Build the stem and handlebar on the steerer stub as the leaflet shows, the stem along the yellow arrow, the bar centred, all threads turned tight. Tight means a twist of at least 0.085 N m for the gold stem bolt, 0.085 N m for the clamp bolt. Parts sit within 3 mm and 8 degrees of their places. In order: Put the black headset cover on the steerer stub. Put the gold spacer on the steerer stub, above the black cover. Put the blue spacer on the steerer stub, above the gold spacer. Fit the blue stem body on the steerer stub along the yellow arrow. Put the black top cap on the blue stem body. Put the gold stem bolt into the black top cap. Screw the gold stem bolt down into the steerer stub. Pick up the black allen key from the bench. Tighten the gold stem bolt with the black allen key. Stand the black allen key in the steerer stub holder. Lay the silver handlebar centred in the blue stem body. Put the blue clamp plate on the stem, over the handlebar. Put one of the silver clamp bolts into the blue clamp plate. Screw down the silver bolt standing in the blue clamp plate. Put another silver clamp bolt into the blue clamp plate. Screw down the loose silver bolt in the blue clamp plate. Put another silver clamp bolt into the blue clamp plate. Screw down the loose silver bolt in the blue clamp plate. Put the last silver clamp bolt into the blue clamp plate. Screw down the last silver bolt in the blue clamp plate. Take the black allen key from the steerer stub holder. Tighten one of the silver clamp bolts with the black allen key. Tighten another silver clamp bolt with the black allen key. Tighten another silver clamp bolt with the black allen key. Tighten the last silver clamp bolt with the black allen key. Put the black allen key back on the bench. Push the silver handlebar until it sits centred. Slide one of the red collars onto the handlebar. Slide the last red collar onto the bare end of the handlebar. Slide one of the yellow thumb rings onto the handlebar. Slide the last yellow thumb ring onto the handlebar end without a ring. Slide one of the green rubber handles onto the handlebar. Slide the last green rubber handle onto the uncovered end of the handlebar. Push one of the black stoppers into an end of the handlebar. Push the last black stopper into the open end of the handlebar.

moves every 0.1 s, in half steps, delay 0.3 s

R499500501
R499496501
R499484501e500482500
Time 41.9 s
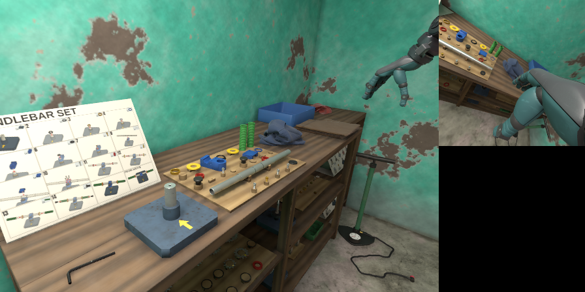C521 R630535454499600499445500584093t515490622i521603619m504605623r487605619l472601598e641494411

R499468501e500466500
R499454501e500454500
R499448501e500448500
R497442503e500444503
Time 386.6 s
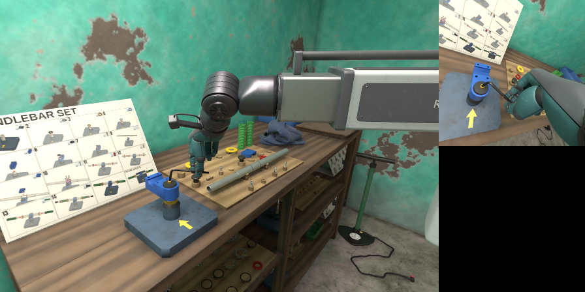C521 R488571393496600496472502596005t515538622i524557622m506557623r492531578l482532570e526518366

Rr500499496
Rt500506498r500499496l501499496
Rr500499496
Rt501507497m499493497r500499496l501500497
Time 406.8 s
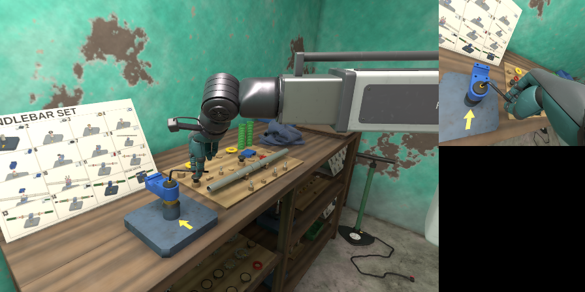C521 R488570393497600501471498596002t515538622i524556621m507555624r491531578l482533570e526519364

Rr500499496l501499496
R500498503t501509497i500496499m499495498r500499496l501500497
R497496503500500494500t501513495i499494498m499493497r500499496l501500497
R497494503500500489500r500499496l501500497
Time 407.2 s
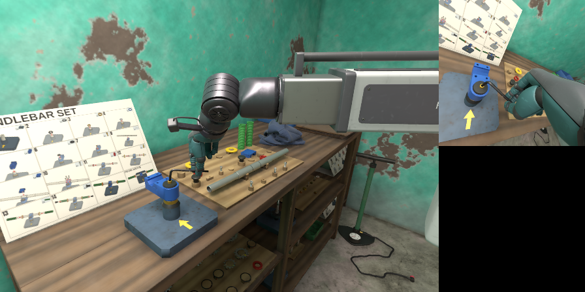C521 R488570393497600501471498596001t515539622i523556621m507555623r491530573l483531564e526519364

R496492504500500486500r500499496l501500497
R494492503500500486500r500499496l500500497
R494492503502500487500
R496492504502500487500t501513494r500500496
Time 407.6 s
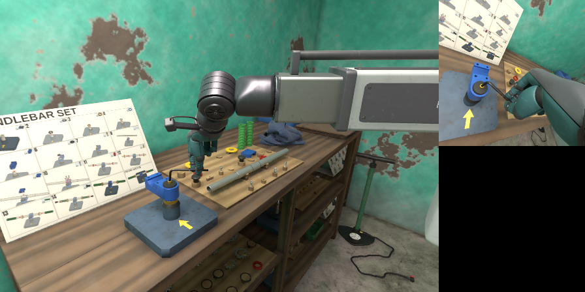C521 R488569393502600502471499596001t515539622i524555621m507554623r492529570l483531561e524518364

R497494506500498492500
R500496506500496497500
R501496501500500500500
R501496499500506500500
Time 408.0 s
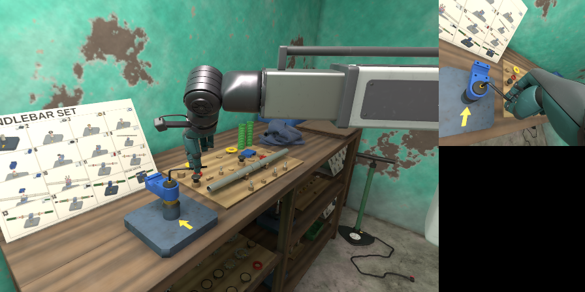C521 R487568393512599503471501596000t515539622i524555621m507555623r492528566l483531557e518516364

R500496503500502500500
R500496506500498500500
R501496504
R500494503
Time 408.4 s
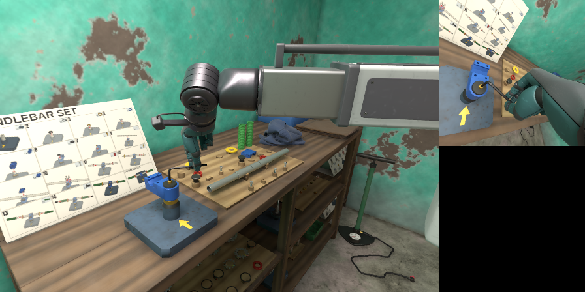C521 R487567393513599503472501596000t515539622i524555621m507555623r492528565l483531557e517515363

R500492503
R501492501
hold
R500498503
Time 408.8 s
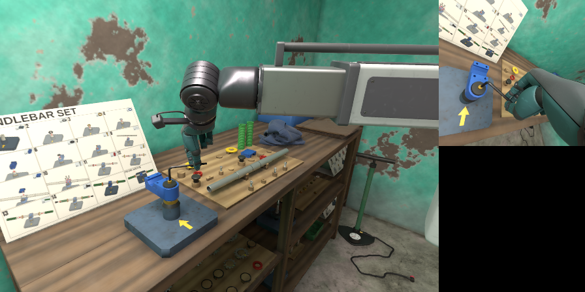C521 R487566393513599503471501596000t515539622i524555621m507555623r492528565l483531557e517514364

hold
hold
R505484506493500496500
R508470509488500490500
R511470512479498484500
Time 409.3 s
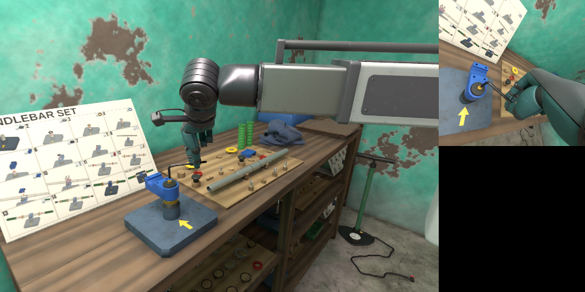C521 R487565393513599503471501596000t515539622i524555621m507555623r492528565l483531557e517514364

R515478513475496479500
R515484513471496478500
R512490513468494481500
R509494513468494483500
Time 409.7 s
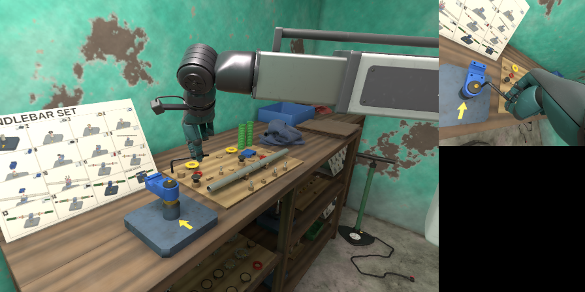C521 R489560394522597492471514595000t515539622i524555621m507555623r492528565l483531557e514506371

R509498513468494483500
R508500512468492486500
R508500509468492486500
R508502509468494486500
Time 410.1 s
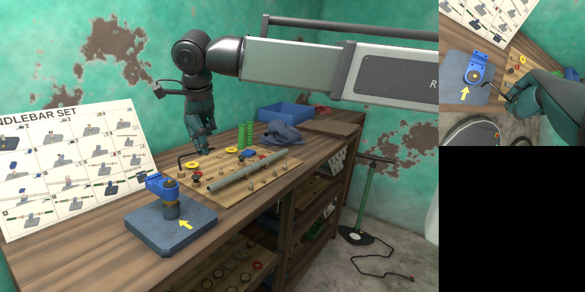C521 R492557395536589471471540587000t515539622i524555621m507555623r492528565l483531557e509502383

R508504512468494486500
R508508512468492486500
R510514510468492486500
R511538509468494489500
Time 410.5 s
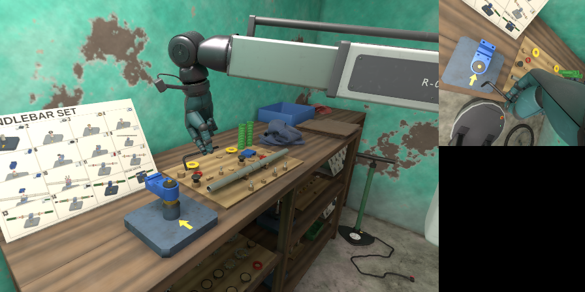C521 R494557396547575454472563573000t515540622i524555621m507555623r492528565l483531557e505503395

R512564510469494493500t502512495m499492496r500501498l501500500
R514586512472494496500
R515600510476494498500
R512602507479496501500
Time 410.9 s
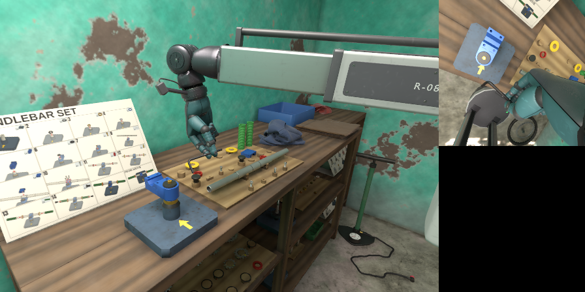C521 R497563397556557440474581553000t515540622i524555621m507554623r492528565l483531557e502513407

R512592507482496501500
R508570506489498500500
R504546504
R503522503
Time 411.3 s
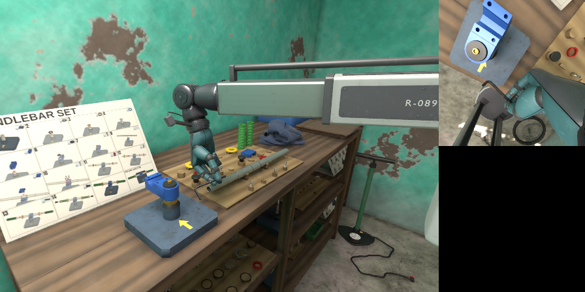C521 R500584398559545433474589536000t516539622i524555621m506554623r492529564l483531556e503535415

R501506501
hold
hold
hold
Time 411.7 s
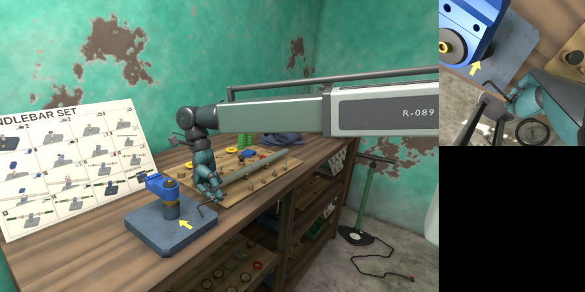C521 R501593399560542432474591533000t516539622i524555621m506554623r492529564l483531556e503541416

hold
R500506503500498503500
R500512500500496506500
R500514500500496508500
R500514500501496507500
R501508501500498503500
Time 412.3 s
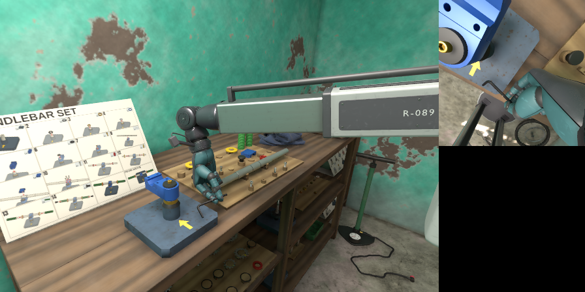C521 R500594399560543433472590533000t516539622i524555621m506554623r492529564l483531556e504542415

hold
hold
R501500501t500513495m499494497
Rt500510497i499496499m500495498
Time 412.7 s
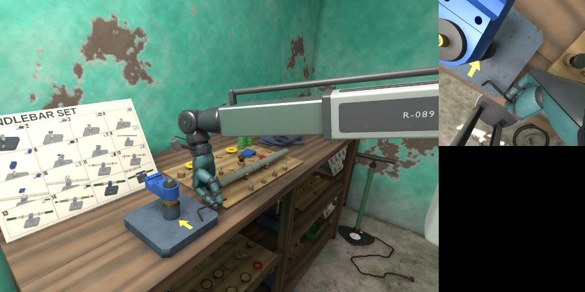C521 R500596398560545434468589533000t516539622i524555621m506554623r492529564l483531556e504543414

Rt500503499i500499499m500498499r500500499
Rt501500500i500501500m501500500r500500499
Rt501499500m500501500r499500500
Ri500501500r499500500
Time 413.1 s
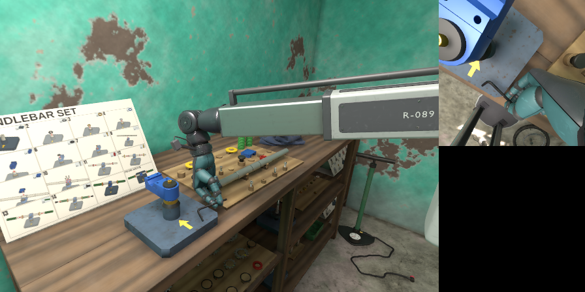C521 R500596398560545434468589532001t515539622i524556621m507554623r492529564l483531556e504543415

Rt500499499i500501500m499501499r500500499
Rt500497499i500503500m500503499r500500499
Rt500493500i500507501m500508500r500500503l500499503
Rt499493500i500509501m500509500r500501507l500500505
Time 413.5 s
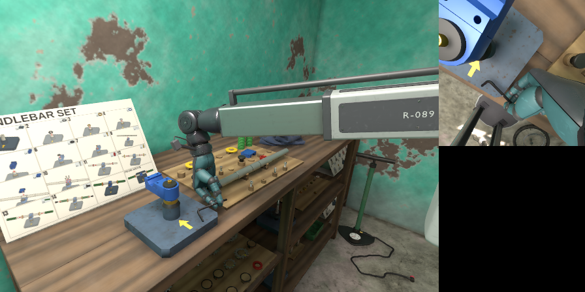C521 R500596398560545434468589532004t516537622i524557622m507556623r492529565l483531556e504543415

Ri500506501r500501505l499501510
Rm500503500r500501503l499501507
Rr499501503
R500498503r499501503l500501502
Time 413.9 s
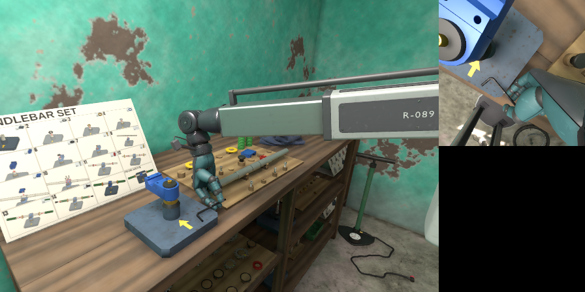C521 R500596398560545434468589532020t515530622i524566623m506564622r492529570l483531562e504543415

R495494510r499501503l500501502
R488488517r500501503l501501502
R485484519r500501503l500501502
R485484519l500501502
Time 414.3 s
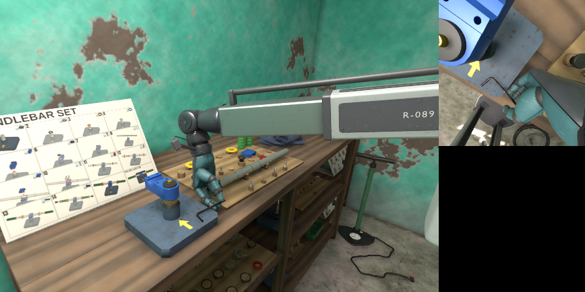C521 R500596399560545434468589532021t515530622i524566623m507565623r491531574l482532566e504543415

R485484519r500500502
R485486516l501500503
R493492510i500499500
R498498504l500500501
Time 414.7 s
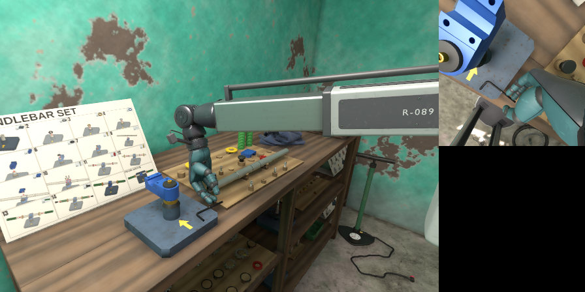C521 R496592403560545434468589532021t515530622i524566623m507565623r491531577l482533568e500540419

Rl500500501
hold
R501496504t500498500i500502500m500503500
R509484516503500506500t500494500i500506500m500506500
R520468530505500511500t500493500i500507500m500507500
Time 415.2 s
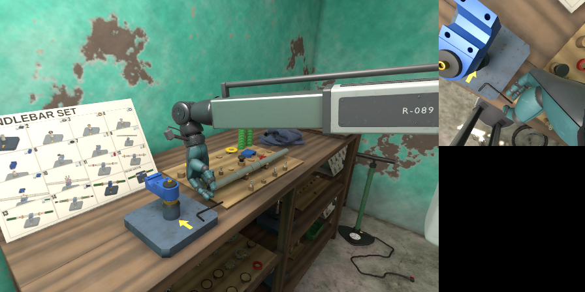C521 R495592404560545434468589532021t515530622i524565623m507565623r491531578l482532570e499539420

R534452548511502517500
R543446561516502523500
R546452564519500526500i500501500
R545466560522500526500
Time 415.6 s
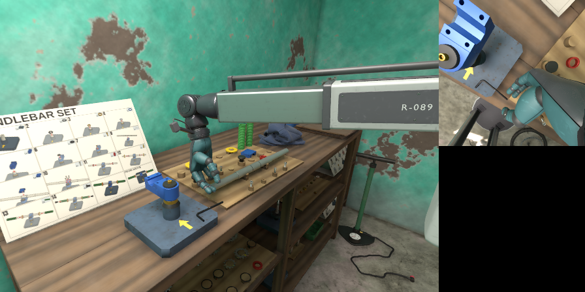C521 R499585411555553436461585537034t515523622i524572623m507572623r491531578l482532570e507532423

R542478557523500525500
R539486554523498525500
R538490549525498523500
R537496548525500523500
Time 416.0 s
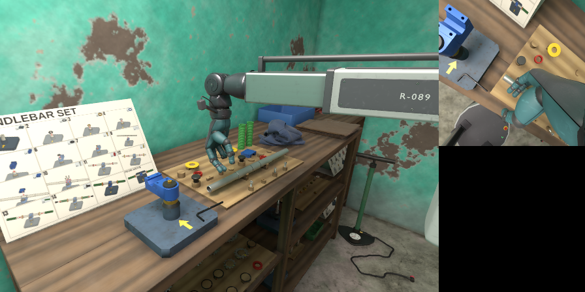C521 R508578424542573446446568549035t515522622i524573623m507573623r491531578l482532570e526521426

R537498548525500523500
R537498548526500525500
R537500548526500525500
R539502548526500522500
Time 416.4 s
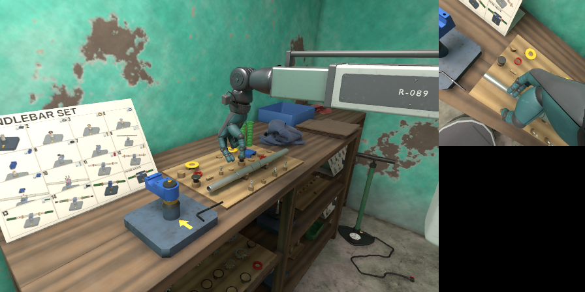C521 R516577435528588461435547560035t515522622i524573623m507573623r491531578l482532570e542519425

R542506554526500522500
R545512560528500521500
R547524565528500518500
R545536562526500514500
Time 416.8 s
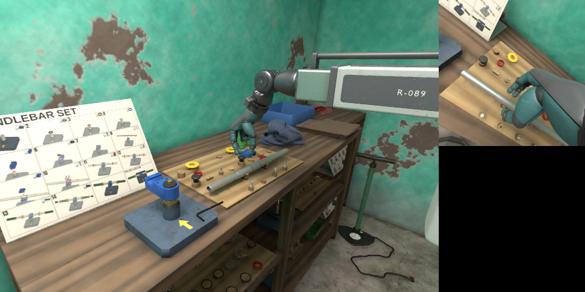C521 R523578447511597479429522567035t515522622i524573623m507573623r491531578l482532570e559521424

R531544545520502509500
R516544523
R505530509503500500500
hold
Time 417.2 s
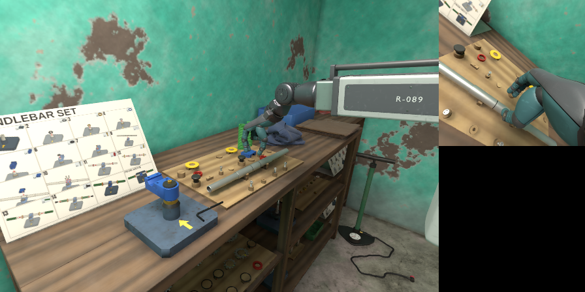C521 R532585459500600497428502569035t515522622i524573623m507573623r491531578l482532570e571530426

hold
hold
R500512500
R500526500
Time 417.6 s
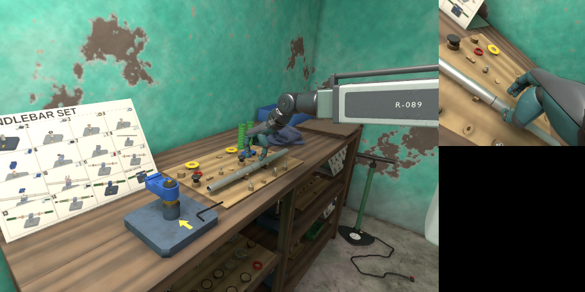C521 R533588460500600499428501569035t515522622i524573623m507573623r491531578l482532570e571533426

R501532501
R501532501
R501530501
R500528500
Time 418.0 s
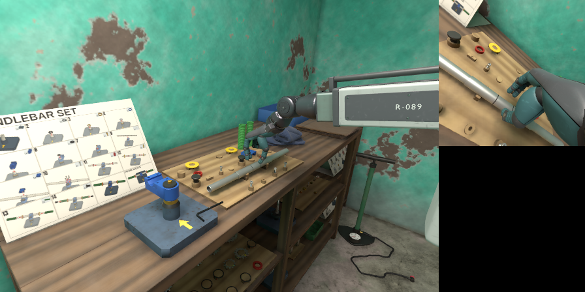C521 R533592460500600499428501569035t515522622i524573623m507573623r491531578l482532570e571535426

R499516501
R501506501
R501502501
Rt500501500i500498500m500499500
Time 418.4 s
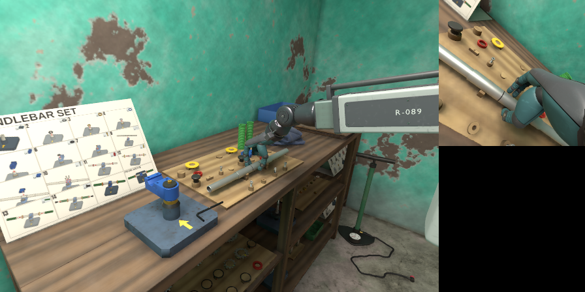C521 R533598460500600499428501569035t515522622i524573623m507573623r491531578l482532570e571541426

Rt500505500i500495500m500495500
Ri500495500
Ri500495500m500496500
Rt500504500i500495500m500495500
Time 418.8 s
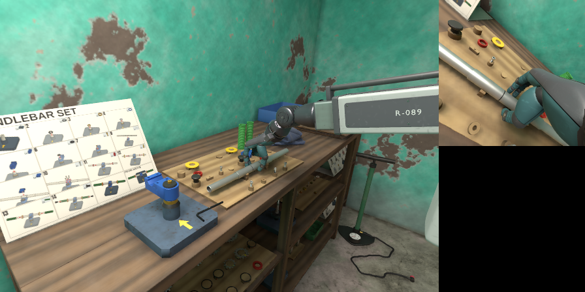C521 R533599460500600499428501569032t515524622i524571623m507571623r491531578l482532570e571541426

Ri500495500
Rt500504500i500497500m500495500
Rt500503499i499497499m500499499r500500499
R501500501t501507498i499495499m499497499r500499497l501500498
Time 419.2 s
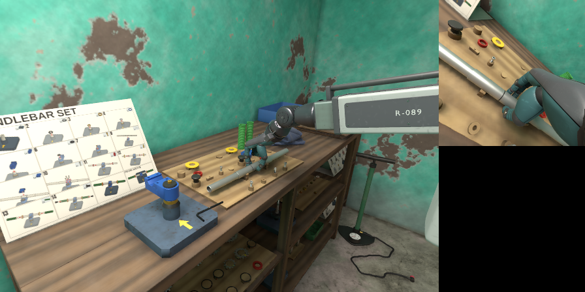C521 R533599460500600499428501569023t515528622i524566623m507566623r491531578l482532570e571541426

Rt501512496i499493498m499495497r500499496l501499496
Rr500499496l502499496
Ri499492499m500494498r500499496l502499496
Rt501512497r500499496l502500496
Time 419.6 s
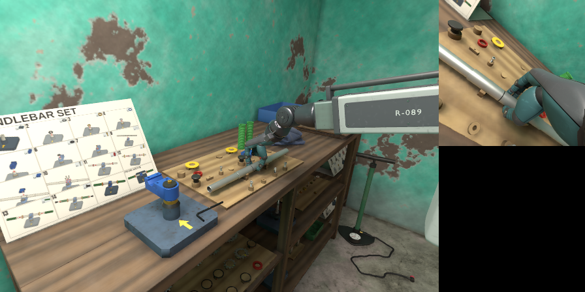C521 R533599460500600499428501569022t515529622i524565623m506565623r492531577l482532568e571541426

Rr500499496l501499496
Rr500499496l501499496
R501498501t501512496r500499496l500499496
R501484501
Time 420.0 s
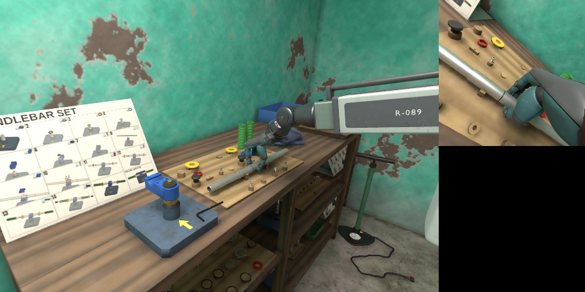C521 R533599460500600499428501569021t515529622i524564623m506565623r492530572l484531563e571541426

R500470503r500499496l500500498
R500462503r500499496l500501498
R499458501
R493448496
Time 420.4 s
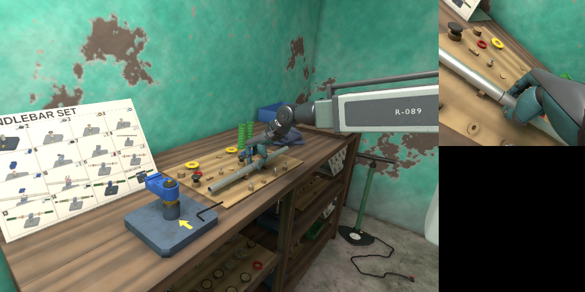C521 R533595460500600499428501569021t514528622i524564623m506565623r492528569l484530559e571539426

R486434488t502513496i499494499r500501497
R477426481
R467424473
R461426468
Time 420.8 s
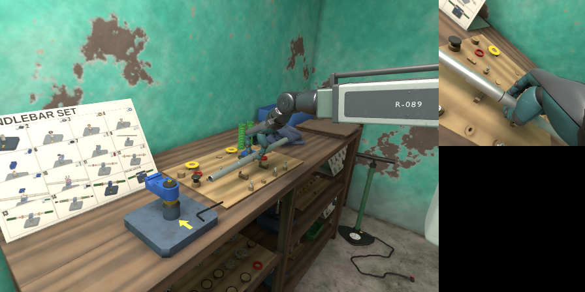C521 R531584459500600499428501569021t514528622i524564623m506565623r492528566l483531557e570529424

R457430463
R449444457
R442458453
R437474447499498501500
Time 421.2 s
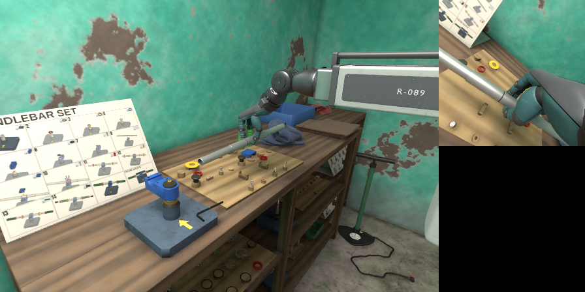C521 R523568451501600499428501569021t514528622i524564623m506565623r492528565l483531557e564516418

R435486443
R435496443500498500500
R434498444
R434498444499498501500
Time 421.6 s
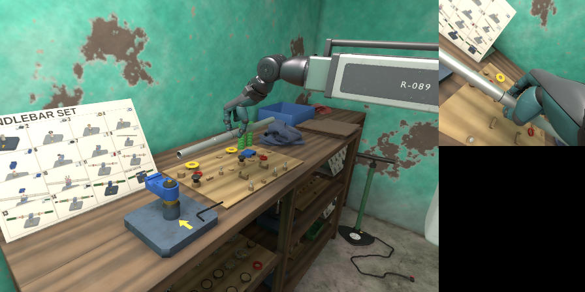C521 R509561439501600499427501569021t514528622i524564623m506565623r492528565l483531557e552511409

R434498441
R434500441
R435500443500498500500
R434498444
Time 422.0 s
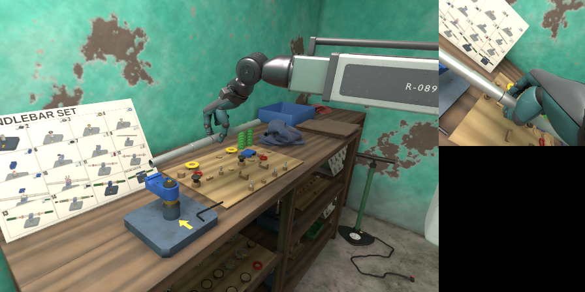C521 R496561428501600499427501568021t514528622i524564623m506565623r492528565l483531557e542511402

R434498444499498501500
R435504443
R435510443
R435516443
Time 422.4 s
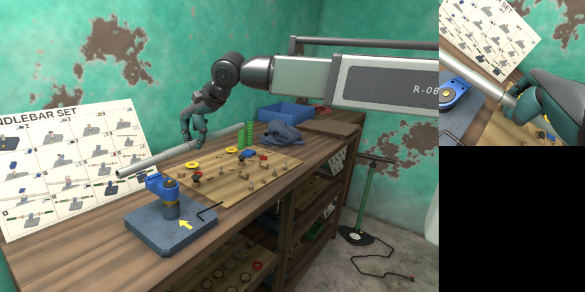C521 R479562413501600499426501567021t514528622i524564623m506565623r492528565l483531557e525511389

R440522447
R457530463
R477534481499498501500t503513496r500500498
R490522493
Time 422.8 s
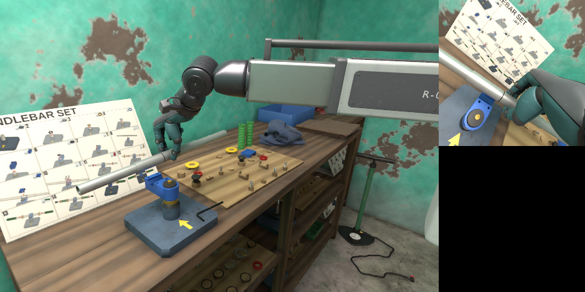C521 R465566400501600499426502567021t514528622i524564623m506565623r492528565l483531557e512514379

hold
hold
hold
hold
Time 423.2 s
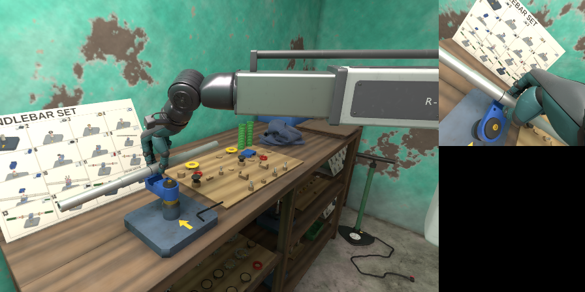C521 R461571397501600499426502567021t515528622i524564623m506564622r492528564l483531557e509518377

R501504504
R500512506499502501500
R500514503
R500512503
R500512503
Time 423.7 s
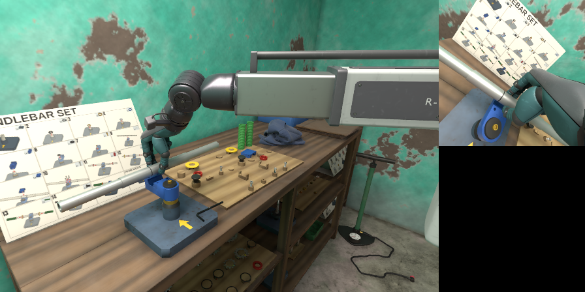C521 R461571397501600499426501567021t515528622i524564623m506564622r492528564l483531557e509519377

R500510503
R501504501
hold
hold
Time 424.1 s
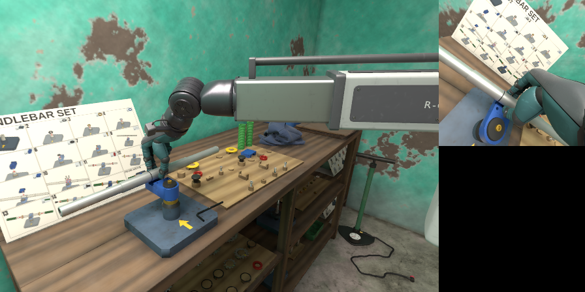C521 R461575398500600498426501567021t515528622i524564623m506564622r492528564l483531557e509522378

hold
Rt501510497i499496499m500497499
Rt501508498i500497500m500499500r499501499
Rt501506499i500498500r499501500l501500503
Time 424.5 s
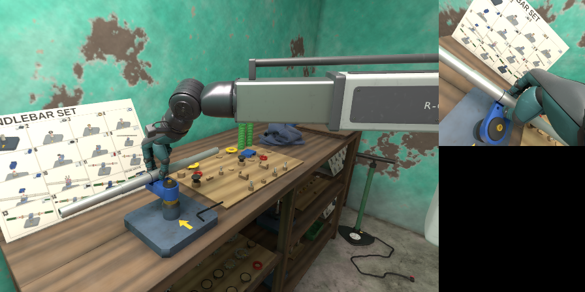C521 R461575397500600498426501567021t515528622i524564623m506564622r492528564l483531557e509522377

Rt501505499m500499500r499501502l501500504
Rt501504499m500499500r500501503l500500506
Ri500498500r500501504l500500506
Rt500503499r500500503l500500505
